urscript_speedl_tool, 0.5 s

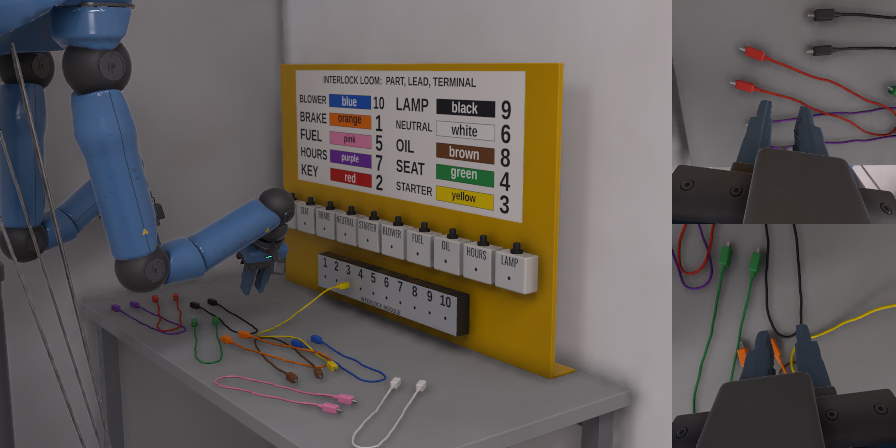R -189 485 1891, -29 86 43, 84 0 55, 24. L -444 460 2130, 23 97 10, 41 0 -91, 24. Base. Camera 596, 0 18 98, 100 2 0

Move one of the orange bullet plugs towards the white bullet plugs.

speedl(in_tool([-0.066, -0.043, 0.090, 0.23, -0.04, -0.40]), a=5) # right
rq_move(190) # right
speedl(in_tool([0.000, 0.000, 0.000, 0.00, 0.00, 0.00]), a=5) # left
rq_move(189) # left
set_base([0.000, 0.000, 0.000])
